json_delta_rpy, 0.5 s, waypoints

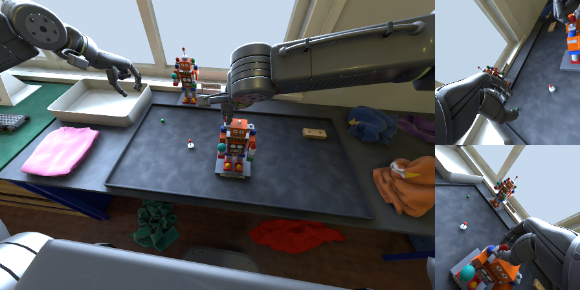R 461 30 247, 1 0 -100, 96 27 1, 8, tips 12 28 104, 20 49 105, 5 48 105, -9 36 47, -18 35 43. L 501 317 282, 0 -1 -100, -87 50 0, 27, tips 13 -19 104, 20 -60 106, 5 -59 105, -8 -34 56, -18 -33 50. Base. Camera 128 12 554, 61 8 -79, 14 -99 0

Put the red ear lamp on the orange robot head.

{"right": {"position": {"x": 0.6, "y": -0.2, "z": -10.3}, "rotation": {"roll": 0.0, "pitch": -0.4, "yaw": 0.0}, "grip": 0.00, "thumb": {"thumb_x": 1.5, "thumb_y": 12.6, "thumb_z": -4.0}, "index": {"index_x": -1.6, "index_y": -6.8, "index_z": -2.2}, "middle": {"middle_x": 0.5, "middle_y": -5.5, "middle_z": -2.1}, "ring": {"ring_x": -0.1, "ring_y": 0.3, "ring_z": -0.4}, "little": {"little_x": 0.4, "little_y": 0.0, "little_z": 0.0}}, "left": {"position": {"x": 0.1, "y": -0.1, "z": 0.0}, "thumb": {"thumb_x": 0.2, "thumb_y": 0.6, "thumb_z": 0.3}, "index": {"index_x": 0.1, "index_y": -0.2, "index_z": 0.0}, "middle": {"middle_x": 0.0, "middle_y": -0.2, "middle_z": 0.1}, "ring": {"ring_x": -0.1, "ring_y": 0.0, "ring_z": -0.6}, "little": {"little_x": 0.3, "little_y": -0.1, "little_z": -0.5}}, "base": {"forward": -0.1, "left": 0.0, "turn_left": 0.0}}
